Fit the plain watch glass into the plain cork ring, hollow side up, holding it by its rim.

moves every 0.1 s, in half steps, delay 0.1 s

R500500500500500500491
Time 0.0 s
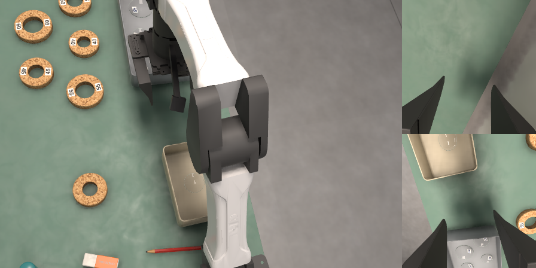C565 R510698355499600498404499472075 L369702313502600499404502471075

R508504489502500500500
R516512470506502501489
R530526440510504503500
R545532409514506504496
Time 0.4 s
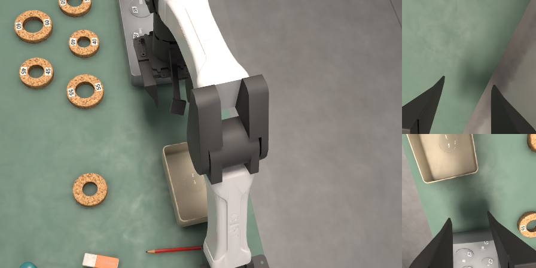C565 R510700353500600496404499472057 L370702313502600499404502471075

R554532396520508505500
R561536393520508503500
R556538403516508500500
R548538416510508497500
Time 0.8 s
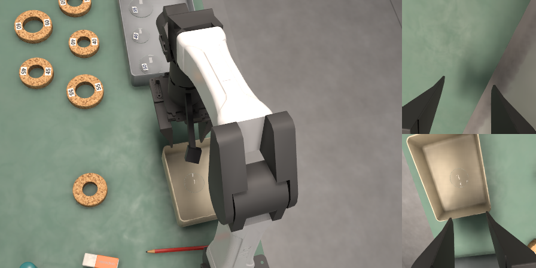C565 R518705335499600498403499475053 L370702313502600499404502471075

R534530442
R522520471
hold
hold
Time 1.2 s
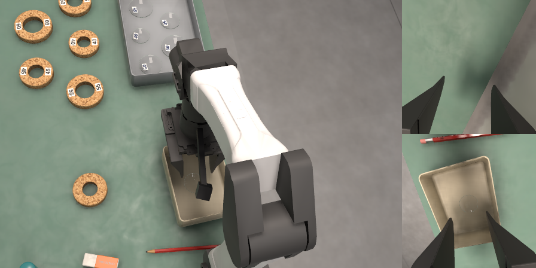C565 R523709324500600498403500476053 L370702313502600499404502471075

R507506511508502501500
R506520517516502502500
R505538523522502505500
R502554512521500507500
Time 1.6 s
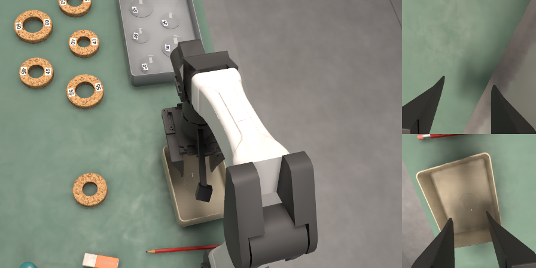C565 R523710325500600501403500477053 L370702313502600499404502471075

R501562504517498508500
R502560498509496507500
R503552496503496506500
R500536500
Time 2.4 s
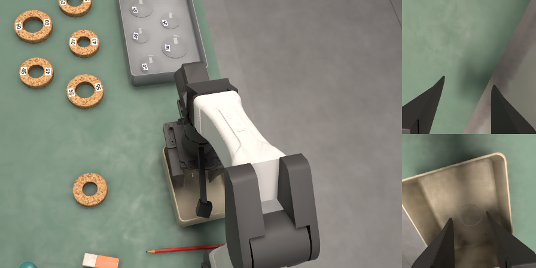C565 R524721324497600506403499476053 L370702313502600499404502471075

R492518499502494502497
R492520497
R493524491500494502497
R495520491500494502500
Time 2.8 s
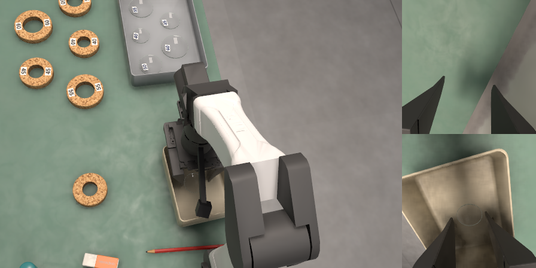C565 R523722324497600507403499476048 L370702313502600499404502471075

hold
hold
R494508497500494502497
R494508497500494502496
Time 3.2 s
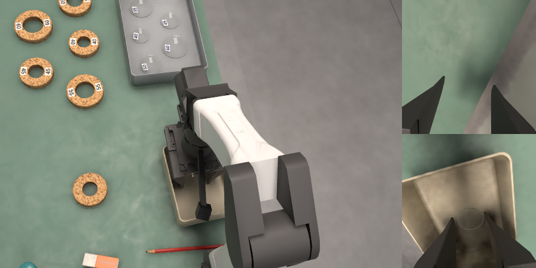C565 R523723323497600507403499475045 L370702313502600499404502471075

hold
R495508495500494502497
hold
R495508495498496502497
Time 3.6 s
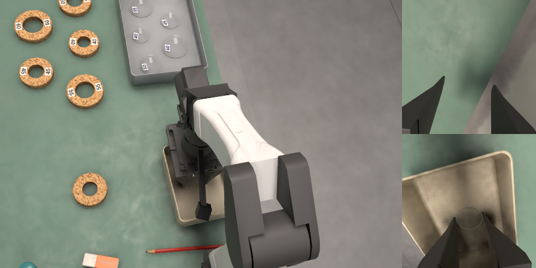C565 R523723324497600508403499475041 L370702313502600499404502471075

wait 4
R495478493
R497446492
R495410493
R484380500504498503500
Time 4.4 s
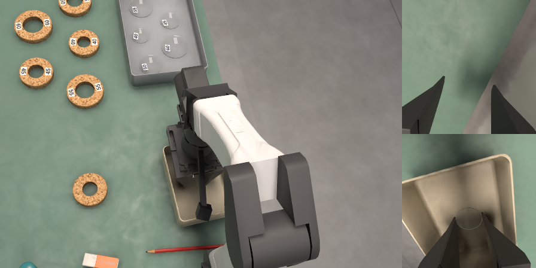C565 R523723323497600506403499475039 L370702313502600499404502471075

R451386503506502501500
R414416492502508500500
R382458478496510499500
R364486473494514499500
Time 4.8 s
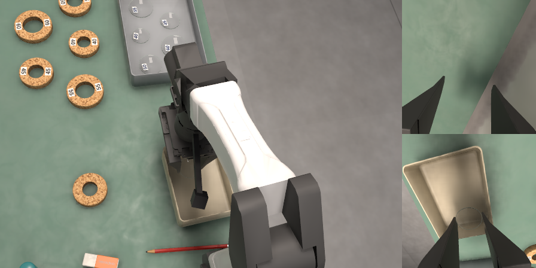C565 R516707326495599512404498473040 L370702313502600499404502471075

R354502476
R349506483496516499500
R346508491500514502500
R347510499504514503500
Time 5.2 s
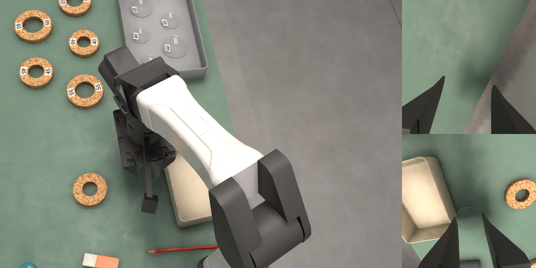C565 R498707322495600508404497473039 L370702313502600499404502471075

R363522502506512503500
R385534502
R424548496502510498500
R461556491499508494500
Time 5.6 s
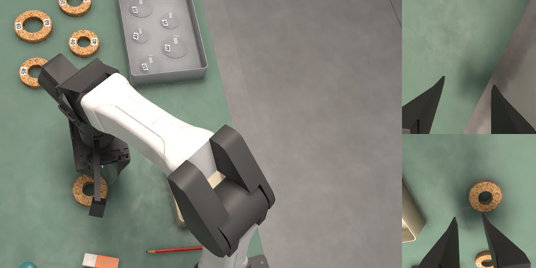C565 R477711320494599508404497474039 L370702313502600499404502471075

R483546494
R494534497499506494500
R498524498
hold
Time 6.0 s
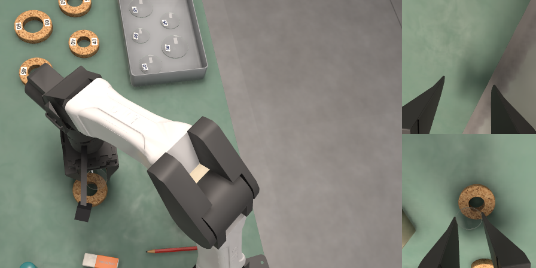C565 R474715319496600507403498476039 L370702313502600499404502471075

R497514494499502496500
R482504483496500499500
R468496471494500501500
R466494471
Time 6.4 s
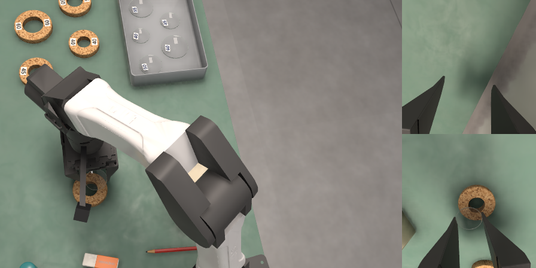C565 R473716319496600507403498477039 L370702313502600499404502471075

R471492476
hold
hold
R486512498497508504500
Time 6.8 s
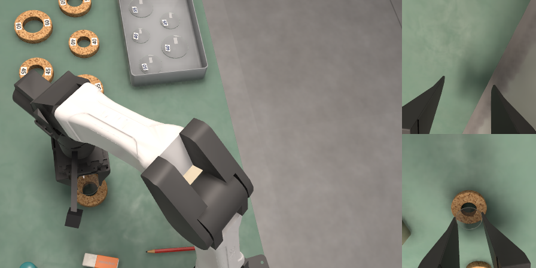C565 R470715316495600506403497476039 L370702313502600499404502471075

R484524502501512506500
R484534500501514508500
R490542497499514506500
R501542490498512502500
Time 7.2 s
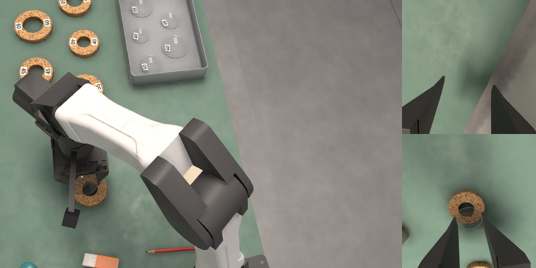C565 R469716316494600507402495479039 L370702313502600499404502471075

R506536489496508499500
hold
hold
hold
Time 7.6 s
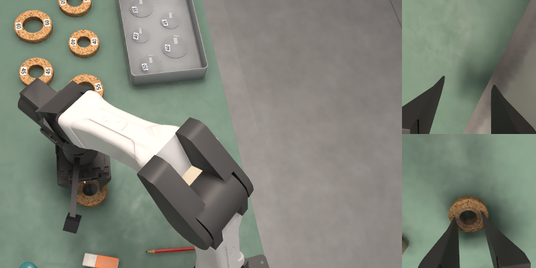C565 R470720315494600507402496482039 L370702313502600499404502471075

R499512496
R499510496
R502498500502498502500
R503486505508492503500
R503482506509490505500
R501480506
R501482506509492505500
R501486506
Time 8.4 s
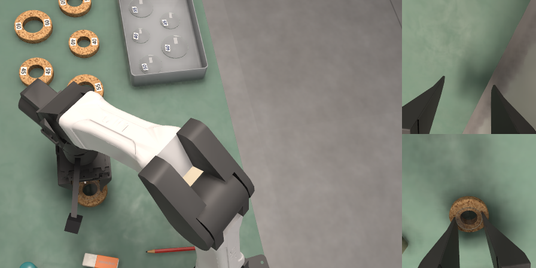C565 R470719316494599508402495480039 L370702313502600499404502471075

hold
hold
R499498510508498503500
R496502514511498506500
R498506512510500503500
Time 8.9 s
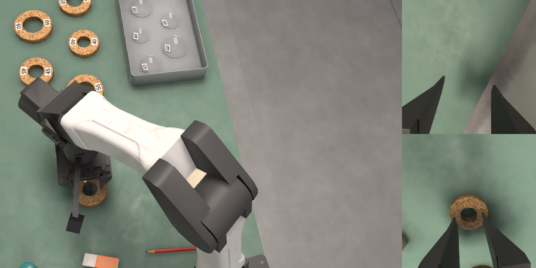C565 R470718316493599509402495479039 L370702313502600499404502471075

R505510507
hold
hold
hold
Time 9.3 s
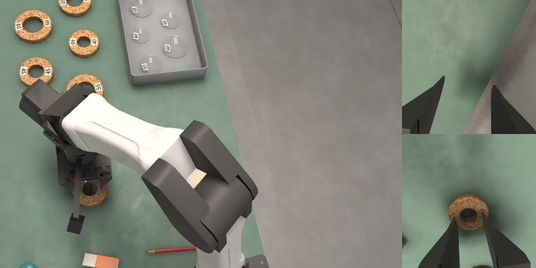C565 R470720317492599511402495479039 L370702313502600499404502471075

R502496502504498501506
R500494502502500500513
hold
R498492502502500502500
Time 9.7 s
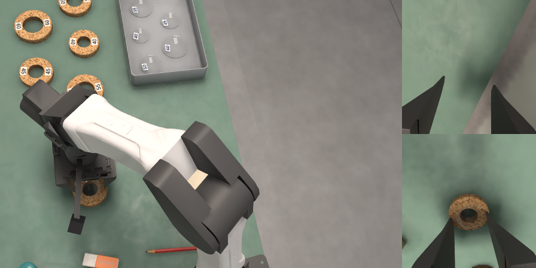C565 R470720317492599511402495479052 L370702313502600499404502471075

R495476503505500507500
R495458503509500511506
R509432495505500507500
R524408483502500502508
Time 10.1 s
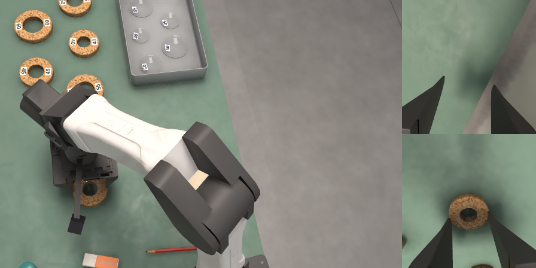C565 R470719317492599512402494479058 L370702313502600499404502471075

R542398473499500496500
R552396473497502495509
R554408473499500496500
R552424475500500498500
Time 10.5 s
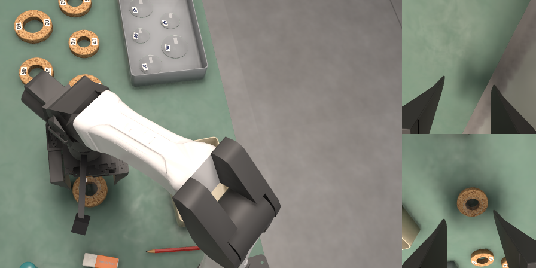C565 R473707315490599513402493479075 L370702313502600499404502471075

R543446484500498498500
hold
hold
hold
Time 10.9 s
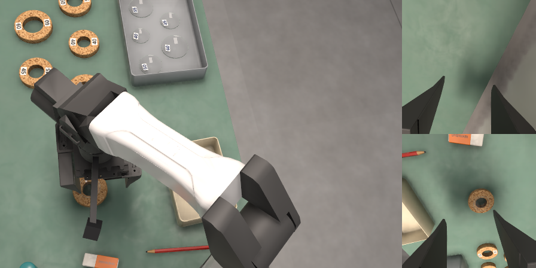C565 R479700311491599512402494479075 L370702313502600499404502471075

hold
hold
hold
hold
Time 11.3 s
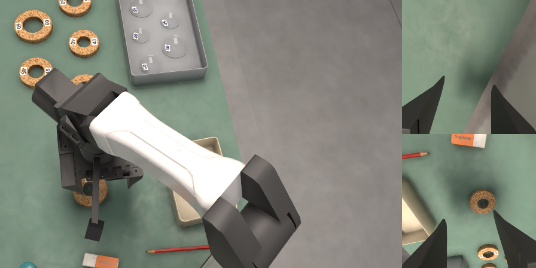C565 R479700311492599511402495479075 L370702313502600499404502471075

hold
hold
hold
hold
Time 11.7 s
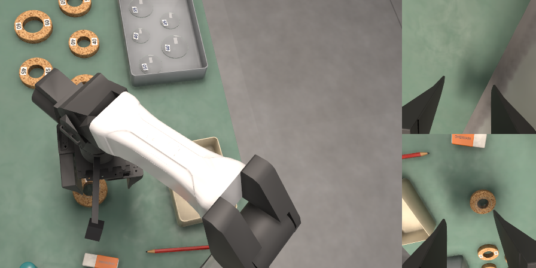C565 R479700311492599511402495479075 L370702313502600499404502471075

done
